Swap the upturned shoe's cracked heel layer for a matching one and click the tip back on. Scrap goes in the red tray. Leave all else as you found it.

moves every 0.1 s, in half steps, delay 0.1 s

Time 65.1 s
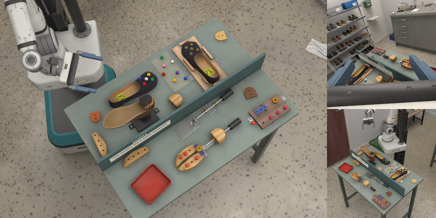C566 R431834431596523488483517403110e348794523

hold
R510502501493494504500
R524504503484482509500
R535508501477474513500
R538510499475472513500
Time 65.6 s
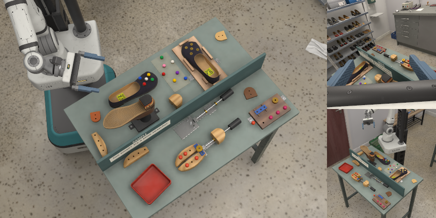C566 R434835431596526493490510401110e348793520

R538508502475472513500
R537508505475472512500
R538510502475472512500
R537510500475472513500
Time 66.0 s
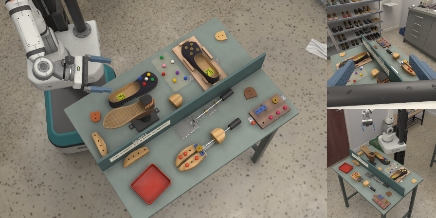C566 R441837432593535507510492401110e350792511

R537508500475474513500
R535508501474474514500
R536508503474472514500
R535510501475472513500
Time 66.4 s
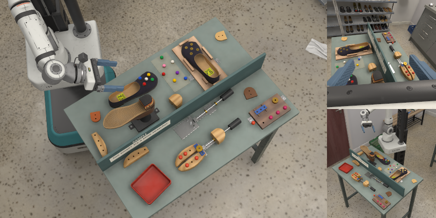C566 R449839432587547516530476408110e354791502

R534510500475472512500
R534510500475472512500
R534510500475472513500
R536510499475474513500
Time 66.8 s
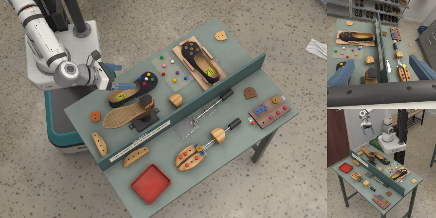C566 R456841432578558524550464421110e359792495

R536508499475474513500
R534508500475472513500
R533510498475472513500
R535510497475472512500
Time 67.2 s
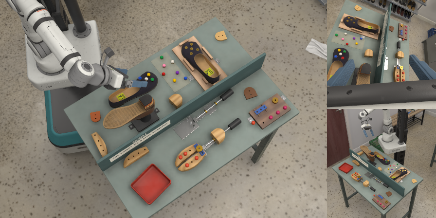C566 R463843431567570527568458440110e365793488

R533508498475472512500
R535508497475474513500
R535510497475474513500
R535510497474472514500
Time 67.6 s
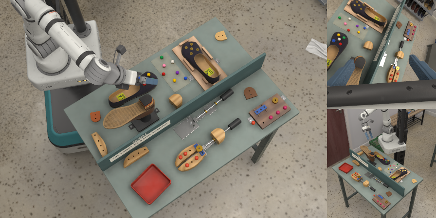C566 R470845431555580525582456462110e372795482

R534508495473472513500
R534508495475472512500
R534508495475474513500
R534508495475474513500
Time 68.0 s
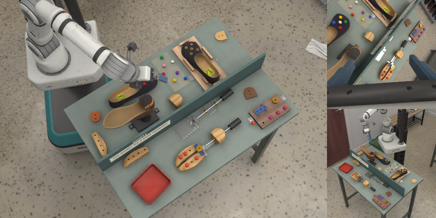C566 R477846430542589519591460488110e380798478

R534508495475472513500
R534508495475472512500
R535506492475472512500
R535506492475472513500
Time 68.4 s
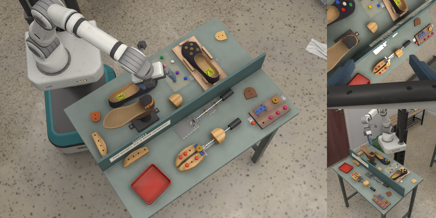C566 R484848429531595510594468512110e390802476

R535506492474472514500
R536508494474474514500
R534506495475474512500
R535506492475472512500
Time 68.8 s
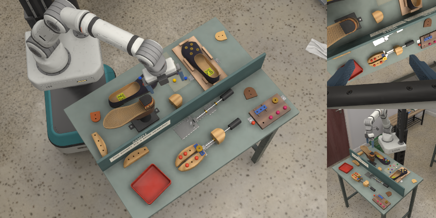C566 R491849427520598497592482535110e399806474

R535506492475472513500
R536506494475474513500
R527504494482480510500
R511500496490490503500
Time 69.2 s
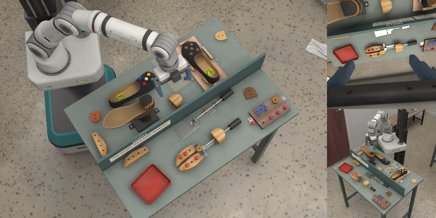C566 R499850426513598483584498554110e408812475

hold
hold
R498500505500500500500
R487500521500492500500
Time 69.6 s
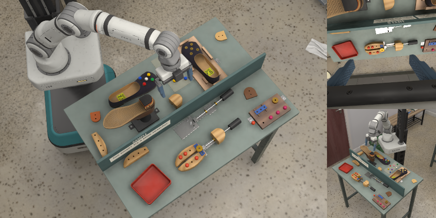C566 R499850425513597481583500556110e409812475

R471500543499484498500
R457498567498478496500
R449498581498472496500
R445500587496470497500
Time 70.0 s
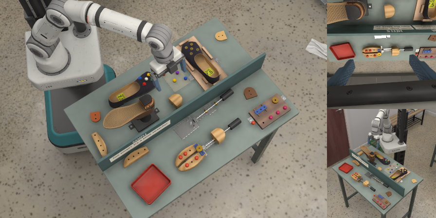C566 R493851435516597482576499565110e401806481

R443500588496470497500
R446500589498470496500
R445500587498468496500
R444500585498468496500
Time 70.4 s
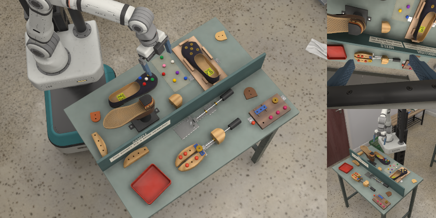C566 R482851453523596484560500580110e383796491

R446500584498470496500
R457500572498476496500
R467500552499482498500
R481500528500490500500
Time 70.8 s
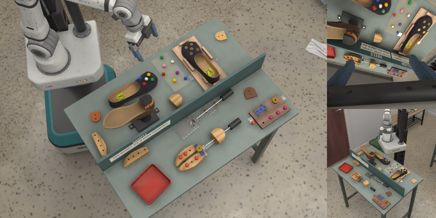C566 R472851469528595486543500590110e367792498

hold
hold
hold
R497518479498510496465
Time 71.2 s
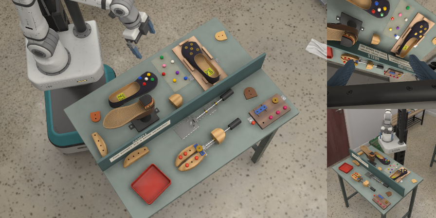C566 R470851471528595487541500591110e363792499

R496540455494522494500
R493558433493530492500
R491564425492534490500
R489566422490536490500
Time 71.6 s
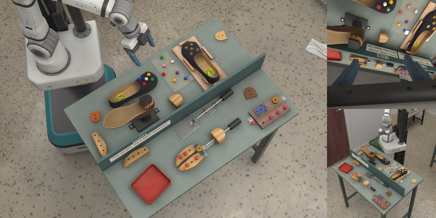C566 R469860461530593480554501584085e363792499

R488566420490536490500
R488568420490536490500
R489568422490536490500
R490558432491530491500
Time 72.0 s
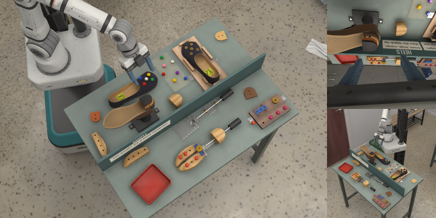C566 R467874445530589466574501568075e366792497

R492544448493524492500
R495524471497514495500
hold
hold
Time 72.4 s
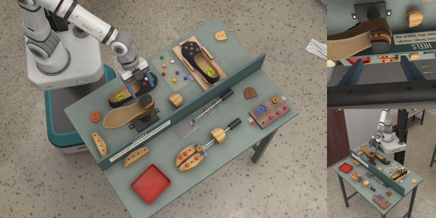C566 R466881436528587459583499556075e371793494

hold
hold
R508520489501500502487
R515540478504500503500
R518552474505500504500
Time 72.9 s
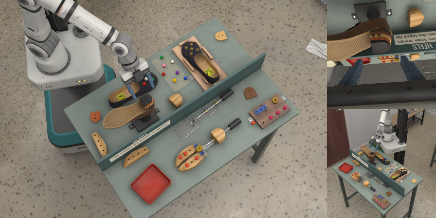C566 R466884435528587459583500556075e372793493

R513544482
R505536493
R503532496
R500520500
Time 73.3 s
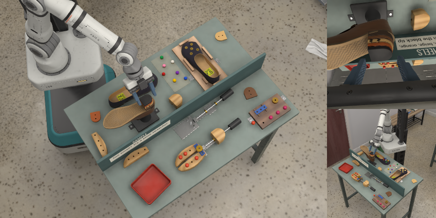C566 R469893432527588461583500556062e380796489

hold
hold
hold
R500500500500500500472
hold
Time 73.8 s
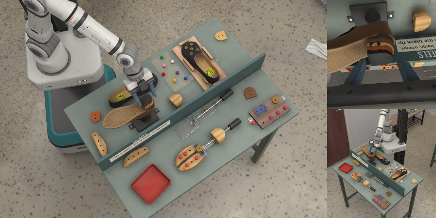C566 R469894432527588461583500556062e381796489

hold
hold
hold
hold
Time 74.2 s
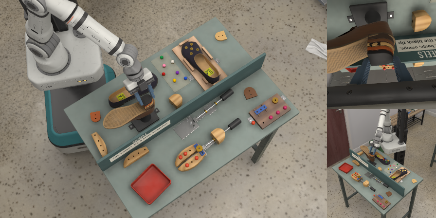C566 R469894432527588461583500556046e381796489

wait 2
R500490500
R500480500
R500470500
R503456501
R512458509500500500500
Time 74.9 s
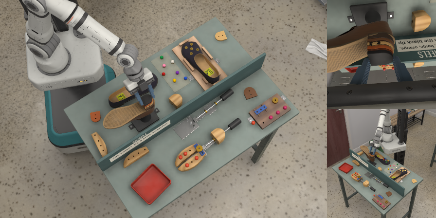C566 R469892432527588461583500556046e380796489

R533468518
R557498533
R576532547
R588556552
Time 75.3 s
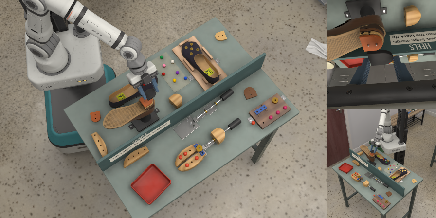C566 R475886435526588461583500556047e381796490

R586560553
R584560552
R583560550
R583564550
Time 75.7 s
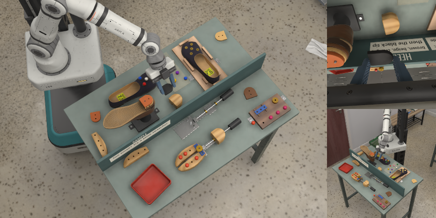C566 R492898446526588461583500556046e398802490

R579566548
R574576544
R564584538
R542596527
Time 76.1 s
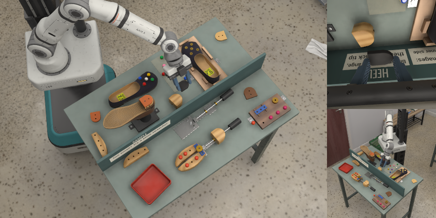C566 R509911456526588461583500556046e415812491

R521598513
R506584503
R501562502
R498542501
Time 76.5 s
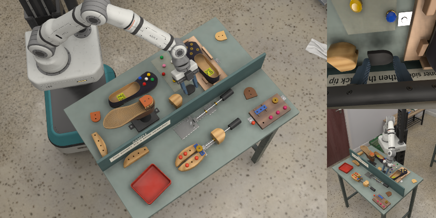C566 R515931459526588461583500556046e426823492

R498530501
R499516498
hold
hold
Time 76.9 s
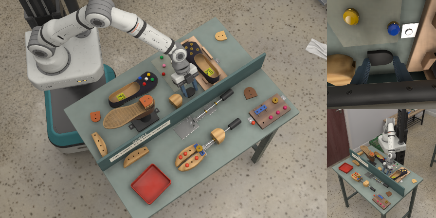C566 R515937460527588461583500556046e429826491

R499502498500500500518
R499496498
R500470500
R500436500
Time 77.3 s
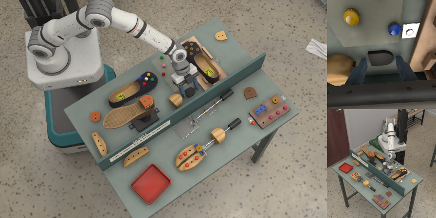C566 R515937459526588461583500556063e429826491

R500406500
R494392497
R476390486
R453398473501500502500
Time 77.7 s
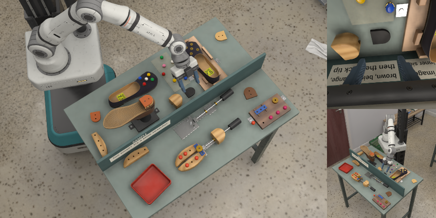C566 R514918459527588461583500556064e422818492

R432414460
R420428450
R411440446
R408448445
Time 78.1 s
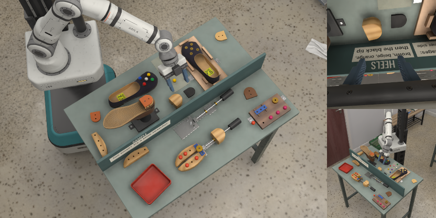C566 R500901450526588462582500557064e406807491

R406450445501500502500
R406452445
R405456443
R410468444
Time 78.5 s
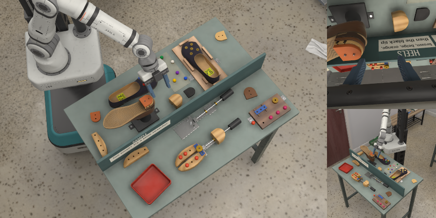C566 R481891439526589462582500557064e389798489

R435500460
R465532478501500502500
R490546494
R498540496
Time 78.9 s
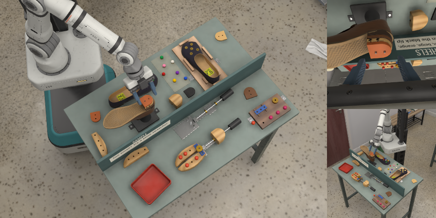C566 R469892432526589463582500557064e380796489

R500524500
hold
hold
hold
